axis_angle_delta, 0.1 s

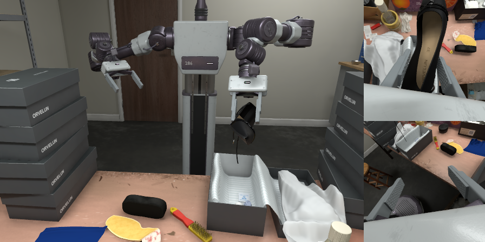R 403 -288 1061, 57 60 -56, 74 -67 2, 104. L 703 139 1036, 61 -10 -79, -26 -96 -8, 57. Camera 1405 10 1298, -93 -7 -35, -8 100 0

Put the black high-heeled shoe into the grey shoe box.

right position: 0.0 0.0 0.0; rotation: -0.69 -0.72 0.10 0.1
left position: -0.6 0.0 -3.9; rotation: -0.59 0.72 -0.37 2.7; gripper: 4.9
